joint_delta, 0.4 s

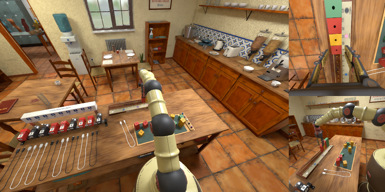R joints 28 54 14 45 0 67 -95, 740 -383 154, -1 0 -100, -92 40 1, 58. Torso joints 250. Base. Camera 47 135 947, 57 -45 -69, -61 -79 0

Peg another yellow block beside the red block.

R537361537614501487567500 B500500500
